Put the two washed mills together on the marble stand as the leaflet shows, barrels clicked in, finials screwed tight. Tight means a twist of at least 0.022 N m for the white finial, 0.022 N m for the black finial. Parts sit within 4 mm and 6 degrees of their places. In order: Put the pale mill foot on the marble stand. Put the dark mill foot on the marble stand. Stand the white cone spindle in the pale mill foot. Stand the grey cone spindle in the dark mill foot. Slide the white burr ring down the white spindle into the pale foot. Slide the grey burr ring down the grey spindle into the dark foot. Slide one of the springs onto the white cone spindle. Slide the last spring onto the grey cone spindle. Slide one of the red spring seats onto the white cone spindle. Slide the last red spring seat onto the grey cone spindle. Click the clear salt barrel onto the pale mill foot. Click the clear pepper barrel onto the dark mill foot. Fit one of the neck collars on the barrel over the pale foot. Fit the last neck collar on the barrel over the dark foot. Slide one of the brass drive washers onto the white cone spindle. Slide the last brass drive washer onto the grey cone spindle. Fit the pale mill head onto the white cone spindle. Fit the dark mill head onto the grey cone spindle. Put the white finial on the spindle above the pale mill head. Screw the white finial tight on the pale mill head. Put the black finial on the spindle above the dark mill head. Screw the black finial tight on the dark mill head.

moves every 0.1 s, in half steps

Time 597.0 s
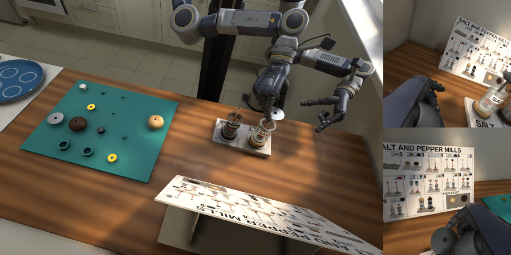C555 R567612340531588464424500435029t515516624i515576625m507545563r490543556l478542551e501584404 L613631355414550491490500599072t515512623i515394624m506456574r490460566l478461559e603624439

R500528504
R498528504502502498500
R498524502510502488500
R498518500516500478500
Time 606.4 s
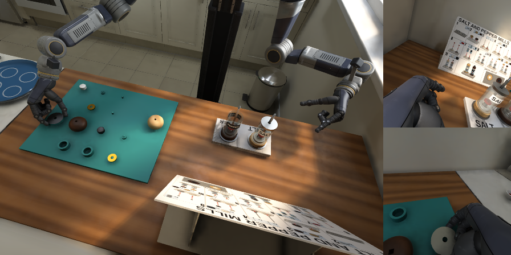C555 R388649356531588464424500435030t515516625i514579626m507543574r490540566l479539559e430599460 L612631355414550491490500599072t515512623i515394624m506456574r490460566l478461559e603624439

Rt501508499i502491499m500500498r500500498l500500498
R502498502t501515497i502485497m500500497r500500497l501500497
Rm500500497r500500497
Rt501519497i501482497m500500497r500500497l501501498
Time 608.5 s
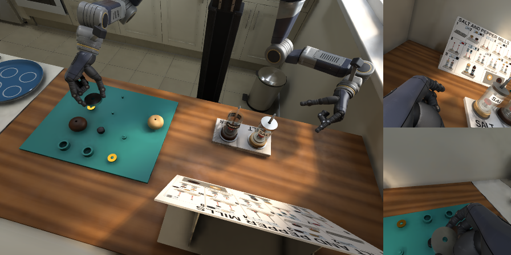C555 R431622358530588464423500436029t515517624i514578625m507545563r490542556l478542551e435605468 L612631355414550491490500599072t515512623i515394624m506456574r490460566l478461559e603624439

R600462503e506504474
R598462505e504500466
R600464505e504498458
R600464503e504494450
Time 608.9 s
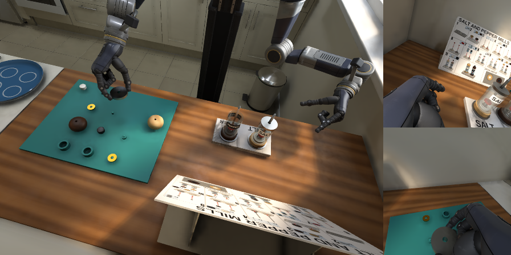C555 R453614358531588464424500436029t515517624i514578625m507545563r490542556l478542551e437606461 L613631355414550491490500599072t515512623i515394624m506456574r490460566l478461559e603624439

R598462503e504490440
R598462505e504486432
R598462505e511482424
R600464503e519478418
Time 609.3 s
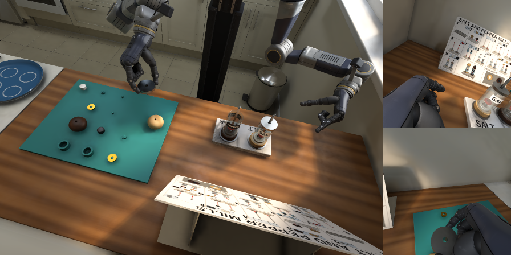C555 R475606359531588464424500436029t515517624i514578625m507545563r490542556l478542551e438603447 L613631355414550491490500599072t515512623i515394624m506456574r490460566l478461559e603624439

R602470499e527476414
R602476495e537476412
R602486491e547478414
R602494487e557480422
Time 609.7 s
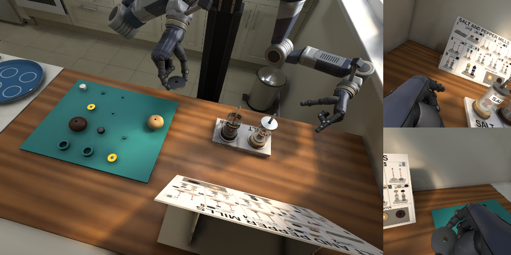C555 R497601357531588464424500436029t515517624i514578625m507545563r490542556l478542551e446598428 L613631355414550491490500599072t515512623i515394624m506456574r490460566l478461559e603624439

R602500481e565480430
R602506479t501517497i503482497r500501499e568482439
R596512479e566484446
R586510481e562484456
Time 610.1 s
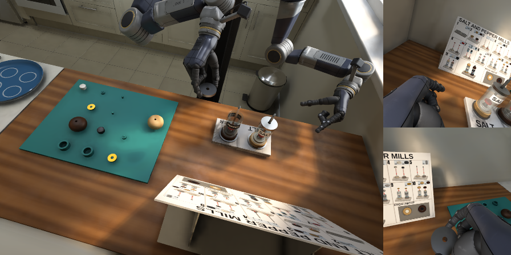C555 R519603352531588464424500436029t515517624i515578626m507545563r490543556l478542551e461594414 L613631355414550491490500599072t515512623i515394624m506456574r490460566l478461559e603624439

R566506484
R546504490
R522502496
hold
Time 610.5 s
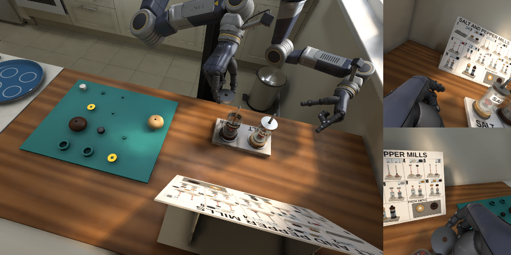C555 R530604350531588464424500435029t515517624i516578626m507545563r490543556l478542551e469592409 L613631355414550491490500599072t515512623i515394624m506456574r490460566l478461559e603624439

hold
hold
hold
hold
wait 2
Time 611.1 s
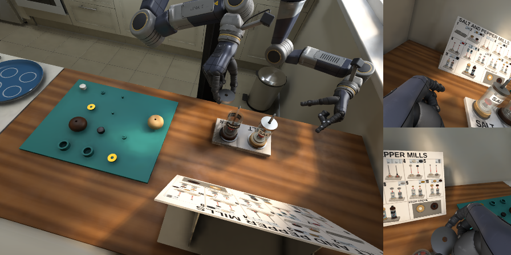C555 R530604349531588464424500435029t515517624i516578626m507545563r490543556l478542551e469592410 L613631355414550491490500599072t515512623i515394624m506456574r490460566l478461559e603624439

R496500504
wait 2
R498498504
Rt503518497
R500498502
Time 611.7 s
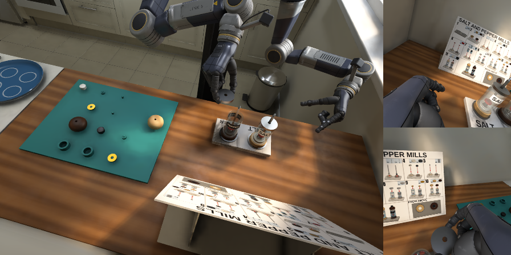C555 R530604350531588464424500435029t515517624i516578626m507545563r490543556l478542551e469592410 L613631355414550491490500599072t515512623i515394624m506456574r490460566l478461559e603624439

R514500498
R530502494
R540504492
R544506492
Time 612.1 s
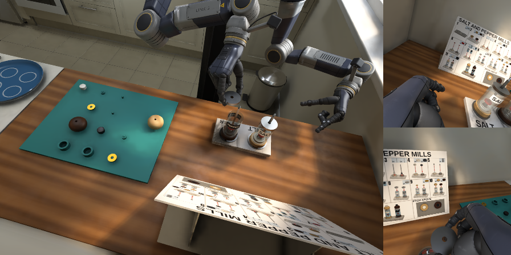C555 R536605348531588464424501435029t516517624i516578626m507545563r490543556l478542551e474592408 L613631355414550491490500599072t515512623i515394624m506456574r490460566l478461559e603624439

R538504492e530486486
R528504494
R514508500
R502514502
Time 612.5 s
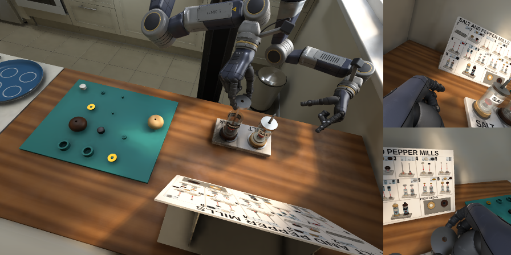C555 R543607347531588464424500435029t516517624i516578626m507545563r490543556l478542551e479590406 L613631355414550491490500599072t515512623i515394624m506456574r490460566l478461559e603624439

R498518504
R498520504
R498524502
R498528502
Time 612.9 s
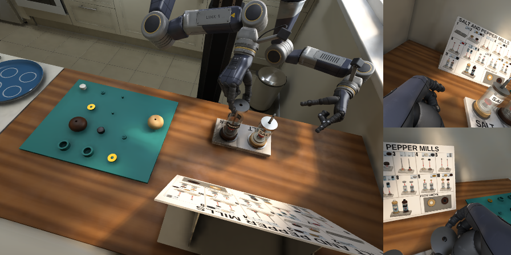C555 R543611347531588464424500435029t516517624i516578626m507545563r490543556l478542551e478592408 L613631355414550491490500599072t515512623i515394624m506456574r490460566l478461559e603624439

R498530502
R498528502502500498500
R498522502510500488500e490508508
R498516500516500480500e486508508
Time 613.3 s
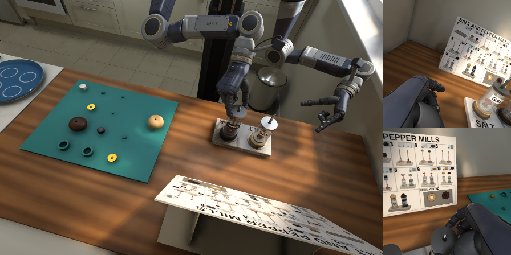C555 R543618347534588467424505435029t516517624i516578626m507545563r490543556l478542551e477595410 L613631355414550491490500599072t515512623i515394624m506456574r490460566l478461559e603624439

R496512500512500484500e490506506
R498512502
R496510502
R494506498
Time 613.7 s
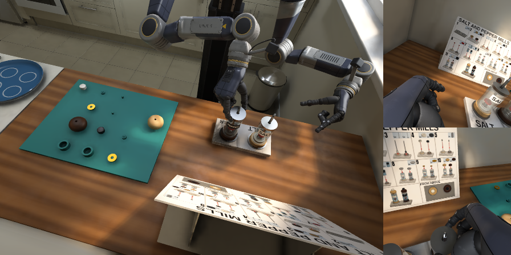C555 R542620346540587472425514436029t516517624i516578626m507545563r490543556l478542551e476596411 L613631355414550491490500599072t515512623i515394624m506456574r490460566l478461559e603624439

hold
R496502502
R498504504496500506500
R502506506490500512500
